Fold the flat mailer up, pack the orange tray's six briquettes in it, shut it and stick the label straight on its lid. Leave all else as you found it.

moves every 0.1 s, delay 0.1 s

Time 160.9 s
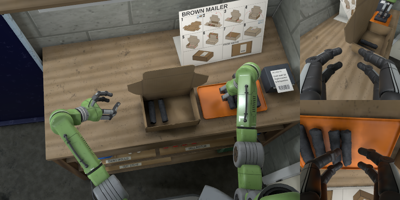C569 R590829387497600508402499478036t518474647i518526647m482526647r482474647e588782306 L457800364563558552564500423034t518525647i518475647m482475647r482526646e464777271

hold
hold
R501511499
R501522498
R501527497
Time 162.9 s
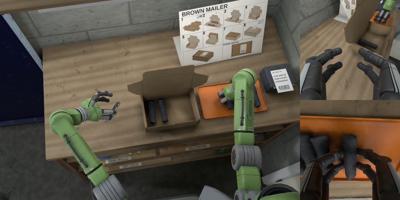C569 R590841387498600509402500478023t518481646i518520646m482520646r482481647e587788304 L457800364563558552564500423034t518525647i518475647m482475647r482526646e464777271

R499474499
R494465498i500481493
R485463496
R468468492500501500500
R451475488499502500500
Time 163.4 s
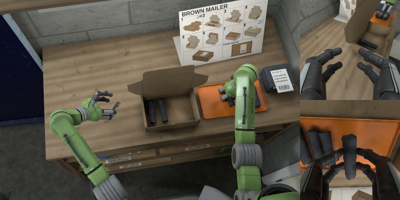C569 R587828386498600509402500479022t518481646i518519646m482519646r482481646e586784305 L457800364563558552564500423034t518525647i518475647m482475647r482526646e464777271

R439481486499503500500
R435484485
R433487485500502500500
R433491485
R432495486
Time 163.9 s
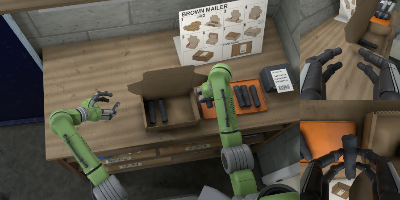C569 R554818379499600509401501483022t518482646i518519646m482519646r482481646e572777301 L457800364563558552564500423034t518525647i518475647m482475647r482526646e464777271

R434498487
R443503489
R455510491
R472523494
R486535496
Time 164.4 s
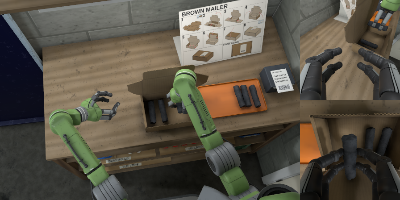C569 R527819374499600509401501483022t518482646i518519646m482519646r482481646e562775301 L457800364563558552564500423034t518525647i518475647m482475647r482526646e464777271

R497540498
R501536499
R501529499
R498521498
R492511497
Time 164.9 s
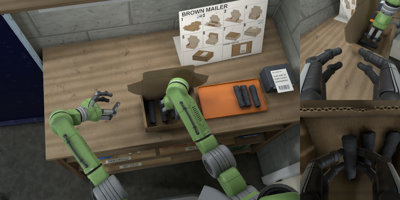C569 R523837373499600508401500483022t518482646i518519646m482519646r482481646e561783300 L457800364563558552564500423034t518525647i518475647m482475647r482526646e464777271

R488504497
R486501497
R487501496
R492501497
hold
